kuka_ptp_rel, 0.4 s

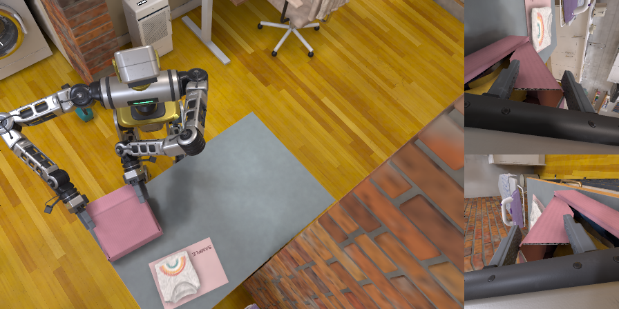R joints 59 79 -72 119 43 -23 -65, 516 -265 160, 81 38 -44, -27 -42 -86, 62. L joints 101 -10 -113 105 45 -105 24, 443 -55 160, 87 20 -44, 48 -16 86, 62. Torso joints 436. Base. Camera 922 80 1546, -39 16 -90, 21 97 8

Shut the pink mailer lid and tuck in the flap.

R: PTP_REL {A1 -1.54, A2 0.58, A3 0.03, A4 0.25, A5 -2.41, A6 1.13, A7 1.75}
R: GRIP(61.6)
L: PTP_REL {A1 -1.01, A2 -0.81, A3 -0.65, A4 -0.27, A5 -0.47, A6 -0.40, A7 0.85}
